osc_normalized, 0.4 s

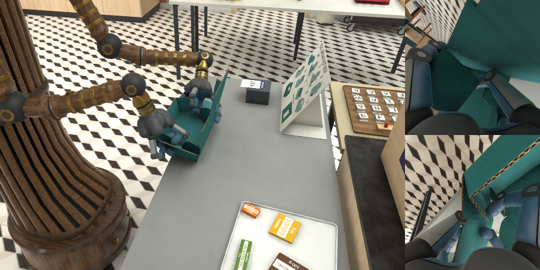R 644 -122 69, 38 1 -92, 92 0 38, 13, tips 0 1 178, 44 3 135, 0 34 132, -34 0 132. L 672 127 58, 4 -82 -57, 5 57 -82, 0, tips 0 -18 144, 91 4 181, 0 -35 132, -97 -3 178. Base. Camera 967 -992 841, -18 78 -60, 97 23 0

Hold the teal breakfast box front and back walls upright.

[-0.285, -0.100, 0.120, 0.000, 0.000, 0.000, 0.88, 0.000, 0.004, -0.007, -0.040, -0.013, -0.019, 0.000, 0.000, 0.000, 0.000, 0.000, 0.000, -0.002, -0.003, 0.002, 0.000, 0.000, 0.000, 1.00, 0.000, -0.039, -0.003, -0.006, 0.001, -0.001, 0.000, 0.000, 0.000, -0.016, -0.019, -0.001, 0.000, 0.000, 0.000]
